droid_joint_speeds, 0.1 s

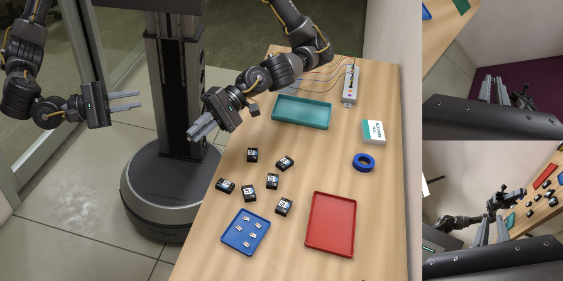R joints 44 10 -43 73 -65 36 -104, 475 87 230, -31 94 11, 57 28 -77, 17. L joints -3 42 -9 124 -28 -20 -69, 510 243 174, 79 -55 -28, -6 -52 85, 10. Torso joints 786. Camera 1172 436 803, -71 -16 -69, -22 98 -1

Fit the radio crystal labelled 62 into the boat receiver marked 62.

[0.30, -0.42, -0.49, -1.12, -0.06, 0.75, -0.21, 0.84, -0.22, 0.10, 0.13, 0.13, -0.03, 0.74, -0.20, 0.93, 0.000]
